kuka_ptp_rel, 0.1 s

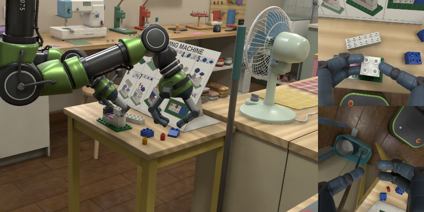R joints 16 -12 123 156 79 36, 400 -358 907, -1 1 -100, -59 81 1, 22, tips 0 -20 130, 12 19 130, -12 19 130. L joints -40 -11 102 10 -42 111, 466 -32 842, 64 8 -76, 4 -100 -8, 25, tips 0 21 128, 12 -20 131, -12 -21 131. Torso joints 678. Base. Camera -342 -1149 1323, 62 72 -32, 77 -64 6

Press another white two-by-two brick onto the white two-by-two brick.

L: GRIP(9.8)
